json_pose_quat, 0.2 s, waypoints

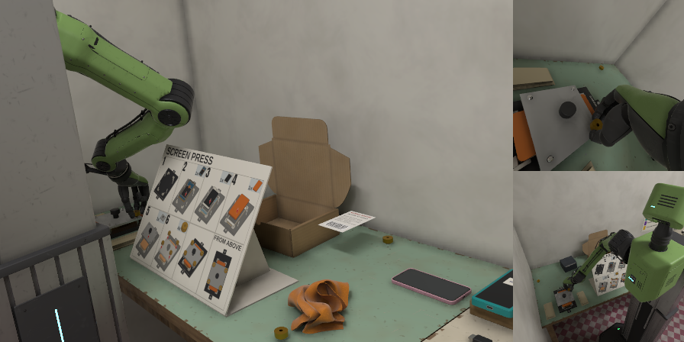R 256 -464 53, -1 0 -100, 38 -92 -1, 20, tips 16 30 124, 24 63 126, 6 65 125, -10 40 64. Base. Camera -1016 350 528, 67 -70 -26, -74 -66 -10
{"arm": {"position": [0.256, -0.464, 0.053], "rotation": [0.002, -0.981, -0.194, 0.005], "gripper": 0.020, "thumb": [0.016, 0.030, 0.124], "index": [0.024, 0.063, 0.126], "middle": [0.006, 0.065, 0.125], "ring": [-0.010, 0.040, 0.064]}, "base": [0.000, 0.000, 0.000]}

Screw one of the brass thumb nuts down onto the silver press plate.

{"arm": {"position": [0.255, -0.463, 0.052], "rotation": [0.006, -0.967, -0.254, 0.005], "gripper": 0.004, "thumb": [0.015, 0.041, 0.122], "index": [0.024, 0.059, 0.125], "middle": [0.006, 0.062, 0.124], "ring": [-0.010, 0.041, 0.062]}}
